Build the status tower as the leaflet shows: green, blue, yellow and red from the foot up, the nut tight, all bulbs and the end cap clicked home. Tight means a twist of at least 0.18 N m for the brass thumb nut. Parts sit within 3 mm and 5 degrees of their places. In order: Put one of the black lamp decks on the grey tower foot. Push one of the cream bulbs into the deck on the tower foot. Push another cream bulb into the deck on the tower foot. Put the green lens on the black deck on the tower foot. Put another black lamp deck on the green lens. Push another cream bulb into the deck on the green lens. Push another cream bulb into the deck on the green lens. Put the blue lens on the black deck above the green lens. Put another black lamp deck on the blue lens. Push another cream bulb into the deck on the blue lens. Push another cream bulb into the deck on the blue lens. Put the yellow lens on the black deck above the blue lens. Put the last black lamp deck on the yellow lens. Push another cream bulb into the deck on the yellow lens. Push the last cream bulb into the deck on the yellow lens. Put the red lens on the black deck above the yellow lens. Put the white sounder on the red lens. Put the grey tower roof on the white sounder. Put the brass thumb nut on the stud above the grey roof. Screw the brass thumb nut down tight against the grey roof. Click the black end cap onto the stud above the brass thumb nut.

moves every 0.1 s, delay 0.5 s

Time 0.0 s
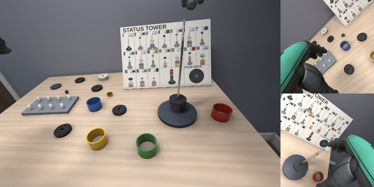C534 R526499328499600500524500597096t515488623i521606624m504606625r487607622l472604602e577489253 L425510305499600500476499403096t515512623i521394624m504394625r487393622l472396602e375521242 E514513

hold
Rm500498500
Ri498500500m500481499r500489501l500498501
Ri496500500m500456485r500458494l502476507
Ri495500500m502444462r502436467l506446496
Rm502458456r503448447l507438468
Ri498500500m502481468r502475456l504461454
Rl502488462
Rm500499494l500500484
Rm500500495r500501495l501500495
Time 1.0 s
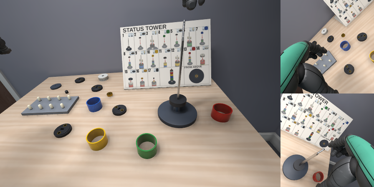C534 R526499328499600500524500597087t515488623i518605624m504573618r487578620l473590608e577489253 L425510305499600500476499403096t515512623i521394624m504394625r487393622l472396602e375521242 E514513

Lm500502500
Li498500500m500519499r500511501l500502501
Rl500501499 Li496500500m500544485r500542494l502524507
Li495500500m502556462r502564467l506554496
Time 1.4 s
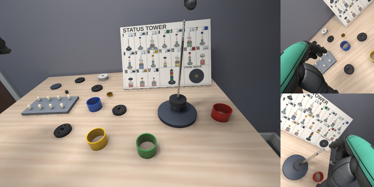C534 R526499328499600500524500597072t515488623i516605624m506543579r490539571l478539563e577489253 L425510305499600500476499403096t515512623i521394624m504394625r487393622l472396602e375521242 E514513

Lm502542456r503552448l507562468
Li498500500m502519468r502525456l504539454
Ll502512463
Lm500501494r500500495l500499483
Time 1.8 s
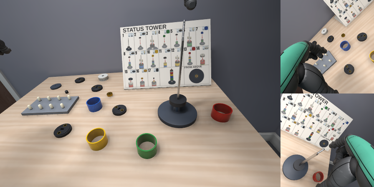C534 R526499328499600500524500597072t515488623i516605624m506543574r490540567l479538560e577489253 L425510305499600500476499403096t515512623i520394624m504405625r487400622l472397603e375521242 E514513

Lm500500495r500499495l501499494
Ll500500498
L500502503499501499500
L501505508499502497500
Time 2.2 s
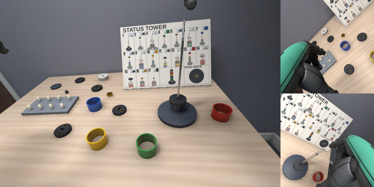C534 R526499328499600500524500597072t515488623i516605624m506543574r490540566l479539560e577489253 L425510305499600500476500403071t515512623i516396624m506456580r490461572l478462570e375521242 E514513

L502510514498504494500e500509507
L503515519497506492500e500512508
L505518524496507491500e502514512
L508523529495508489500e503517517
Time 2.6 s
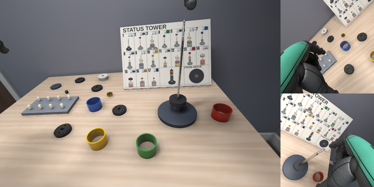C534 R526499328499600500524500597072t515488623i516605624m506543574r490540566l479539560e577489253 L425510305499600500476499403071t515512623i516395624m506457574r490460567l479461560e375521242 E514513

L511528533495509488500e504520518
L516532536496510488500e506523524
R500499499 L521535538496510488500e508521525
L527538539496510489500e511515527
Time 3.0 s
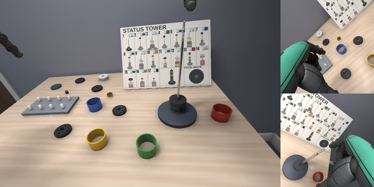C534 R526499328499600500524500597072t515488623i516605624m506543574r490540566l479539560e577489253 L426515311508600496470498405071t515512623i516395624m506457574r490460567l478461560e375524244 E514513

L531542539497510490500e512514525
L535543537498510491500e514511526
L537544533498509493500e515510525
L537544530499508495500e516508524
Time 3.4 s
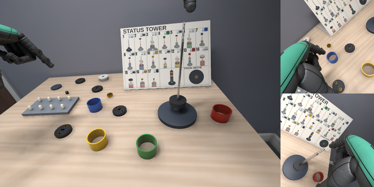C534 R526499328499600500524500597072t515488623i516605624m506543574r490540566l479539560e578489254 L432527325523596487457498410071t515512623i516394624m506457574r490460566l478461560e376532252 E514513

L537543526499507497500e517506523
L534540523500506498500e517503522
L531537519501506500500e516501519
L526533516502505501500e514500516
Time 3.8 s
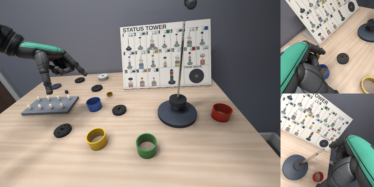C534 R526499328499600500524500597072t515488623i516605624m506543574r490540566l479539560e577488253 L445542339533592477444499417071t515512623i516394624m506457574r490460566l478461560e381538263 E514513

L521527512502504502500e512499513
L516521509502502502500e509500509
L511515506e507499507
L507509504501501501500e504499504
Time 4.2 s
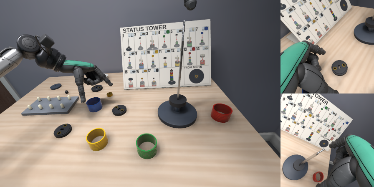C534 R526499328499600500524500597072t515488623i516605624m506543574r490540566l479539560e577488253 L459559349534590472436500423071t515512623i516394624m506457574r490460566l478461560e389541273 E514513

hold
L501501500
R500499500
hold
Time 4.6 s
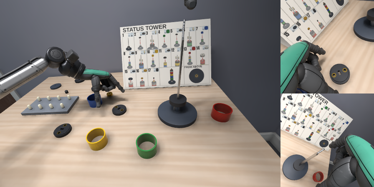C534 R526499328499600500524500597072t515488623i516605624m506543574r490540566l479539560e577489253 L468570354530591472432500427071t515512623i516394624m506457574r490460566l478461560e394541279 E514513

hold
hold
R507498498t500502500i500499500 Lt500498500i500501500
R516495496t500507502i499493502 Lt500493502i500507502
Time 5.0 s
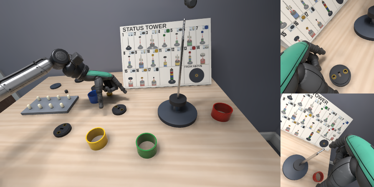C534 R526498328499600500524500597072t515488623i516605624m506543574r490540566l479539560e577488253 L469571355529591472431500427071t515512623i516394624m506457574r490460566l478461560e395540280 E514513

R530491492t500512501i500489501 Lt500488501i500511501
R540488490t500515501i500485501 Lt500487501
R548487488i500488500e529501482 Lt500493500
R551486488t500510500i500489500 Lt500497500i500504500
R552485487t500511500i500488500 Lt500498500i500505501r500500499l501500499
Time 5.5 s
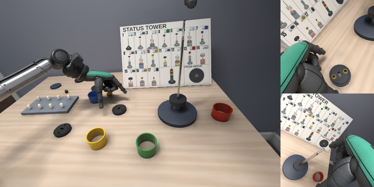C534 R527498327500600500524500597071t515488623i516605624m506543574r490540566l479539560e578488253 L469571355529591472431500427071t515512623i516395624m506457574r490460566l478461560e395540280 E514513

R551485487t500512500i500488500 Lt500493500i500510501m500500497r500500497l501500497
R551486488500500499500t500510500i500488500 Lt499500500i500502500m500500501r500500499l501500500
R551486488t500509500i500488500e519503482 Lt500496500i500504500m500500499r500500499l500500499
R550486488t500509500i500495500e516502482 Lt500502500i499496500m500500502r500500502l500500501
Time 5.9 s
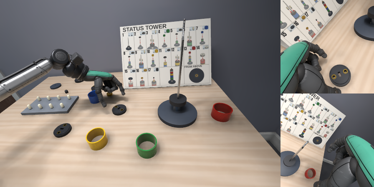C534 R541494324499600500524500597048t515504625i515589625m506543574r490540566l479539560e587489248 L469571355529591472431500427052t515498625i516406625m506457574r490460566l478461560e395540280 E514513

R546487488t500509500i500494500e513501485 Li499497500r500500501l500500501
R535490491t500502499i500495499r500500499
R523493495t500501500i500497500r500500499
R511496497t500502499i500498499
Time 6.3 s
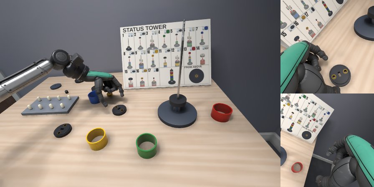C534 R562489319499600500524500597028t515516625i515575626m506543574r490540566l479539560e597492241 L469571355529591472431500427044t515494625i516414626m506457573r490460565l479461558e395540280 E514513

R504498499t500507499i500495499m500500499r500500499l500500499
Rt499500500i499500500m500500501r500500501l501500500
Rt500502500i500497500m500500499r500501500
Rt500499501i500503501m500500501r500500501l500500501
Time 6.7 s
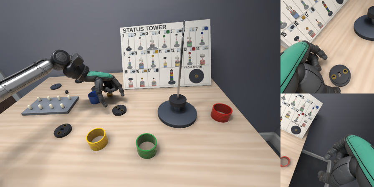C534 R580484315499600500524500597015t515525625i516567626m506543574r490540566l479539560e603493235 L469571355529591472431500427047t515496625i515410626m506457574r490460566l479461559e395540280 E514513

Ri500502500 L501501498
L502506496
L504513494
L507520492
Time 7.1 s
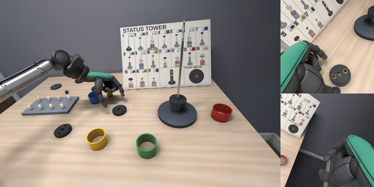C534 R583483314500600500524500597012t515527624i515564625m506543574r490540566l479539559e603493235 L469572355529591472431500427047t515496625i515410626m506457574r490460566l479461560e395540280 E514513

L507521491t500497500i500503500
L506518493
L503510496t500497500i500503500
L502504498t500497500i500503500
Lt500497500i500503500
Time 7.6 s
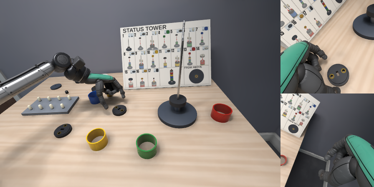C534 R583484314500600500524500597012t515528625i516566625m506543574r490540566l478539560e603493235 L470574354529591472431500427047t515496625i515410626m506457574r490460566l479461560e395541280 E514513

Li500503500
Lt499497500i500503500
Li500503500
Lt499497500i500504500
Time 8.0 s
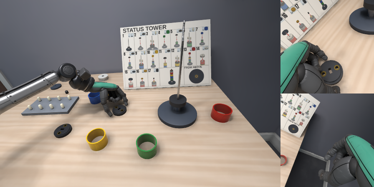C534 R583483314500600500524500597012t515528625i516566625m506543574r490540566l478539560e603493235 L472581351529591472431500427044t515494625i515413626m506457574r490460566l479461560e394543279 E514513

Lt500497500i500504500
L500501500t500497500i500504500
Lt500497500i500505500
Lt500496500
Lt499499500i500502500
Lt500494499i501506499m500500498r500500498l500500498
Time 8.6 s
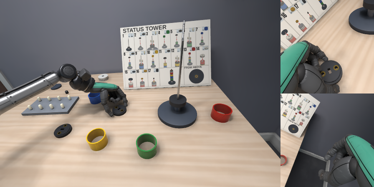C534 R583484314500600500524500597012t515528625i516566625m506543574r490540566l478539560e603493235 L472581351529591472431500427038t515491625i515417626m506457574r490460566l479461560e394543279 E514513

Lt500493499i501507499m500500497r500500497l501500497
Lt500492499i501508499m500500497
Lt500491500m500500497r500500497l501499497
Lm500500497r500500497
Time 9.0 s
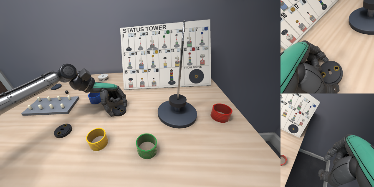C534 R583484314500600500524500597012t515528625i516566625m506543574r490540566l478539560e603493235 L472581351529591472431500427035t515489624i515421625m506457573r490460565l479461559e394543279 E514513

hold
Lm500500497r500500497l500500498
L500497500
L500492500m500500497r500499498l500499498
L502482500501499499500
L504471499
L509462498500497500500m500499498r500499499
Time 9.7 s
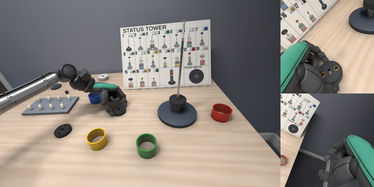C534 R583483314500600500524500597012t515528625i516566625m506543574r490540566l478539560e603493235 L472581351529591472431500427034t516488625i515421625m506457569r490460561l479460555e394543279 E514513

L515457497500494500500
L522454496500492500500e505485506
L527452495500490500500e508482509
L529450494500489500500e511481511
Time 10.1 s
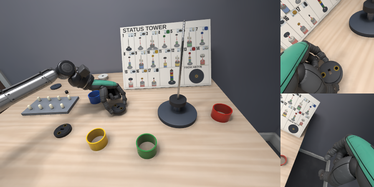C534 R583483314500600500524500597012t515528625i516566625m506543574r490540566l478539560e603493235 L473577351530591472432500427034t515488625i515421625m506456566r490459559l479459553e394543278 E514513

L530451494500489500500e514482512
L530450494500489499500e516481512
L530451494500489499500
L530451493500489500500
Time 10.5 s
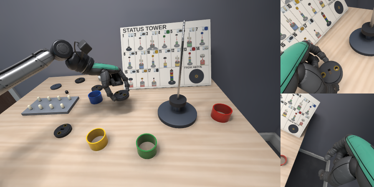C534 R583483314500600500524500597012t515528625i516566625m506543574r490540566l478539560e603493235 L479560350532591475438500421035t515488625i515421625m506456564r490459558l479459553e395538280 E514513

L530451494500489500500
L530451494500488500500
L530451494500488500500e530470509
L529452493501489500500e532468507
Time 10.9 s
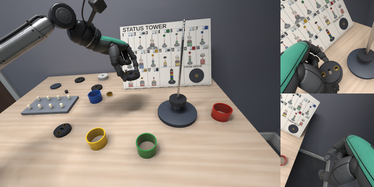C534 R583483314500600500524500597012t515528625i516566625m506543574r490540566l478539560e603493235 L491540347536591480451500413035t515488625i515421625m506455564r490459558l479459553e400530285 E514513

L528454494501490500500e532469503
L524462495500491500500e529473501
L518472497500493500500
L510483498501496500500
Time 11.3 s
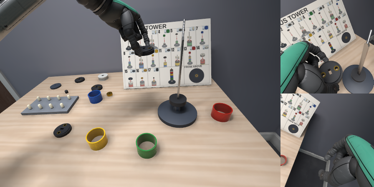C534 R583483314500600500524500597012t515528625i516566625m506543574r490540566l478539560e603493235 L503521345538591486466500406035t515488625i515421625m506455564r490459558l479459553e410521290 E514513

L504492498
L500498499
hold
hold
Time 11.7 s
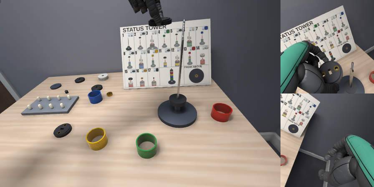C534 R583483314500600500524500597012t515528625i516566625m506543574r490540566l478539560e603493235 L513504343540591491479500402035t515488625i515421625m506455564r490459558l479459553e423509292 E514513

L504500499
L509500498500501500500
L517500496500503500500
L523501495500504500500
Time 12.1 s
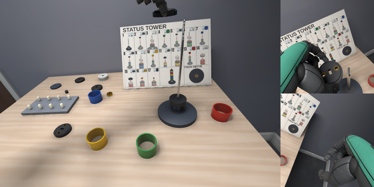C534 R583483314500600500524500597012t515528625i516566625m506543574r490540566l478539560e603493235 L515501343540591493481501402035t515488625i515421625m506455564r490459558l479459553e427505292 E514513

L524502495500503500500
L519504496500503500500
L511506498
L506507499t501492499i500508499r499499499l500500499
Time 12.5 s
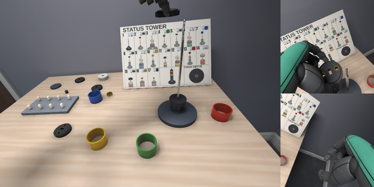C534 R583483314500600500524500597012t515528625i516566625m506543574r490540566l478539560e603493235 L517501343540591493480501402035t515488625i515421625m506455564r490459558l479459553e428505292 E514513

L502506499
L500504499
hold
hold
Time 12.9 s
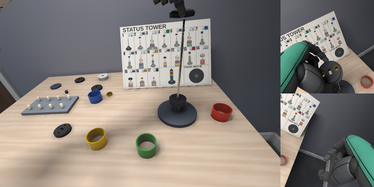C534 R583483314500600500524500597012t515528625i516566625m506543574r490540566l478539560e603493235 L526503341539592490476500403035t515488625i515421625m506455564r490459558l479459553e434505293 E514513

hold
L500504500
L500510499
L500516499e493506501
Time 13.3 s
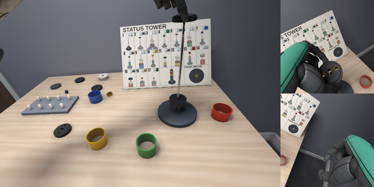C534 R583483314500600500524500597012t515528625i516566625m506543574r490540566l478539560e603493235 L527505341539591491476500403035t516489624i515421625m506455564r490458557l478459552e434506294 E514513

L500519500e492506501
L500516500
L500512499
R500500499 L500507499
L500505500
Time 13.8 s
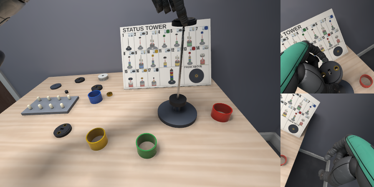C534 R583483314500600500524500597012t515528625i516566625m506543574r490540566l478539560e603493235 L527508341539591490476500403035t516489624i515421625m506455564r490458557l478459552e433507294 E514513

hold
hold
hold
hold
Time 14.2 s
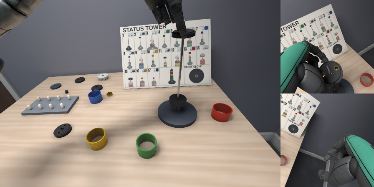C534 R583483314500600500524500597012t515528625i516566625m506543574r490540566l478539560e603493235 L527514341539591491476500403035t516489624i515421625m506455564r490458557l478459552e431510295 E514513

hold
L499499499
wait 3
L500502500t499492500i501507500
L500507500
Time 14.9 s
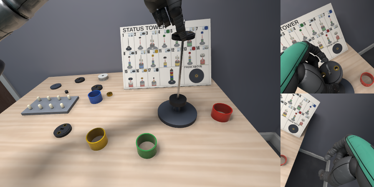C534 R583483314500600500524500597012t515528625i516566625m506543574r490540566l478539560e603493235 L527515341539591491476500403035t516489624i515421625m506455564r490458557l478459552e430510295 E514513

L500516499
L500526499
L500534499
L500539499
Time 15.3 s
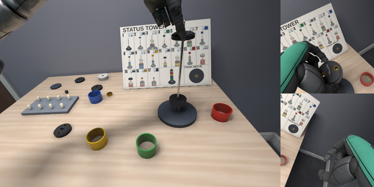C534 R583483314500600500524500597012t515528625i516566625m506543574r490540566l478539560e603493235 L527515341539591491476500403035t516489624i515421625m506455564r490458557l478459552e430510295 E514513

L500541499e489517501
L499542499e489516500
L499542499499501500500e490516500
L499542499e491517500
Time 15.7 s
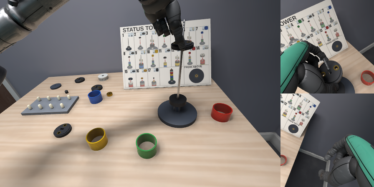C534 R583483314500600500524500597012t515528625i516566625m506543574r490540566l478539560e603493235 L527522341539591491476501403034t515487625i515420626m506455564r490458557l478459552e428513295 E514513

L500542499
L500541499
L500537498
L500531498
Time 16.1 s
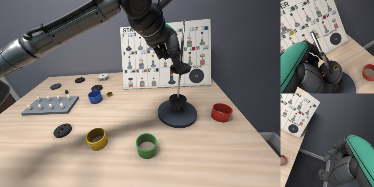C534 R583483314500600500524500597012t515528625i516566625m506543574r490540566l478539560e603493235 L527539341539591491476501403034t515487625i515420626m506455564r490458557l478459552e424521296 E514513

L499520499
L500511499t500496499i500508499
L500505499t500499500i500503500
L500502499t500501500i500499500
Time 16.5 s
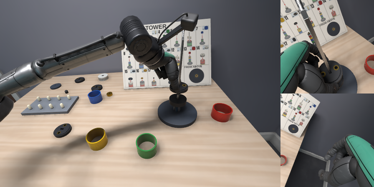C534 R583483314500600500524500597012t515528625i516566625m506543574r490540566l478539560e603493235 L527556341539591490475500403034t515487625i515419626m506455564r490458557l478459552e421527296 E514513

L499501499t500501500i500499500
Lt500502500i500498500
L500501500t500503500i500498500
L499500500t500507500i500495500m500500502r500501501l500500501
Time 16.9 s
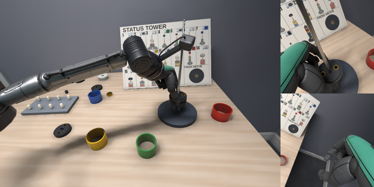C534 R583483314500600500524500597012t515528625i516566625m506543574r490540566l478539560e603493235 L527563341540591490475500403034t515487624i515419626m506455564r490458557l478459552e420532296 E514513

L494498501t500508500i500493500m500501505r500500502l500500503
L486495503i500495500m500500506r500501506l500501503e488496495
L473492505m500500506l501503504e479495491
L462489505t500497500i500502500m500500506r500501506l501502505e472495487
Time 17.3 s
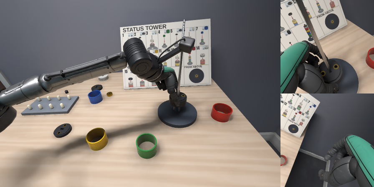C534 R583483314500600500524500597012t515528625i516566625m506543574r490540566l478539560e603493235 L527564341539591490475500403037t515488625i515416626m506455564r490458557l478459552e420532296 E514513

L453487502501500501500t500491500i501507500
L448486498501500502500t500489500i500510500
L445485493501499503500t500490500i500510500
L444485491500499503500t500490500i500511500
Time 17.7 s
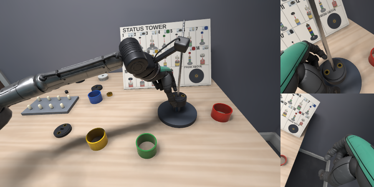C534 R583483314500600500524500597012t515528625i516566625m506543574r490540566l478539560e603493235 L523563342539591490475500403048t515496625i515409626m506456569r490459561l478460555e418532295 E514513

L443485490500500504500t500491500i500512500
L443486491500500504500t500492500i500512500
L443485490500500504500t500492500i500506500
L443486490500500503500t500497500i500504500
